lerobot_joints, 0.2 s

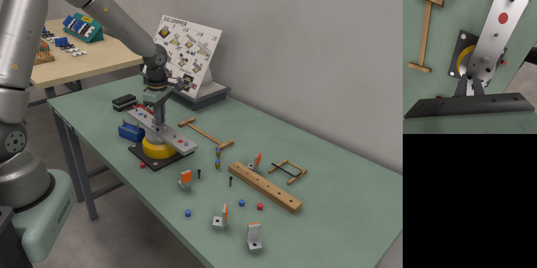R joints 20 28 -26 114 18 42 55, 384 -308 914, 0 0 -100, -92 39 0, 13. Torso joints 511. Base. Camera -528 -466 1433, 85 2 -53, 2 -100 0
{"j1.pos": 20.3, "j2.pos": 28.1, "j3.pos": -26.2, "j4.pos": 113.8, "j5.pos": 18.0, "j6.pos": 42.0, "j7.pos": 55.4, "grip.pos": 12, "t1.pos": 511.5, "forward.pos": 0.0, "left.pos": 0.0, "turn_left.pos": 0.0}

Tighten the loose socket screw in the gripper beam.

{"j1.pos": 26.2, "j2.pos": 27.0, "j3.pos": -19.0, "j4.pos": 113.7, "j5.pos": 13.0, "j6.pos": 41.5, "j7.pos": 30.4, "grip.pos": 12, "t1.pos": 511.5, "forward.pos": -0.1, "left.pos": 0.0, "turn_left.pos": 0.0}
